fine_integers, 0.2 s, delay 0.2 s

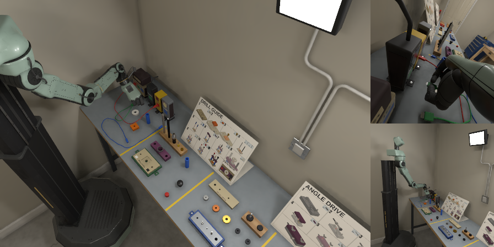R 372 468 54, 18 8 -98, 57 -82 4, 2, tips 24 40 130, 25 67 132, 8 55 76, -14 52 67. Base. Camera 741 -776 1379, -4 63 -77, 100 6 0
37236,46842,5423,-29606,-9335,-3117,175,2438,3997,12968,2508,6697,13160,845,5467,7569,-1354,5235,6739,0,0,0

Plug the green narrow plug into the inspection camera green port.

35309,49570,2268,-28797,-9898,-3529,0,2537,5178,12312,2708,5698,12561,847,5464,7579,-1353,5232,6747,-6,0,-2
